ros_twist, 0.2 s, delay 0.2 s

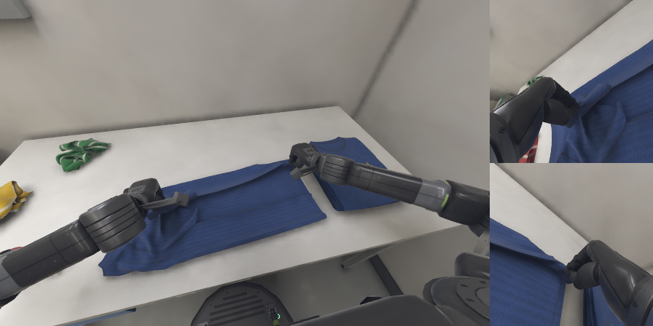R 506 -296 859, 35 2 -94, 93 6 35, 0, tips 13 43 122, 21 45 124, 2 47 125, -13 47 122, -28 49 109. L 391 162 908, 15 2 -99, -98 -14 -15, 0, tips 14 -42 123, 22 -50 125, 4 -48 127, -12 -47 121, -27 -49 109. Base. Head -12 45. Camera 98 -18 1363, 65 -15 -74, -21 -98 1

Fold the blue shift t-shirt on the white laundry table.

right_twist: {linear: {x: -0.016, y: 0.002, z: -0.035}, angular: {x: -0.02, y: -0.07, z: 0.00}}
right_gripper: {position: 0.000}
right_thumb: {thumb_x: 0.000, thumb_y: 0.000, thumb_z: 0.000}
right_index: {index_x: 0.000, index_y: 0.000, index_z: 0.000}
right_middle: {middle_x: 0.000, middle_y: 0.000, middle_z: 0.000}
right_ring: {ring_x: 0.000, ring_y: 0.000, ring_z: 0.000}
right_little: {little_x: 0.000, little_y: 0.000, little_z: 0.000}
left_twist: {linear: {x: -0.041, y: -0.003, z: -0.082}, angular: {x: -0.01, y: -0.04, z: 0.16}}
left_gripper: {position: 0.000}
left_thumb: {thumb_x: 0.000, thumb_y: 0.000, thumb_z: 0.000}
left_index: {index_x: 0.000, index_y: 0.000, index_z: 0.000}
left_middle: {middle_x: 0.000, middle_y: 0.000, middle_z: 0.000}
left_ring: {ring_x: 0.000, ring_y: 0.000, ring_z: 0.000}
left_little: {little_x: 0.000, little_y: 0.000, little_z: 0.000}
cmd_vel: {linear: {x: 0.000, y: 0.000}, angular: {z: 0.00}}
head: {pan: 0.00, tilt: 0.00}
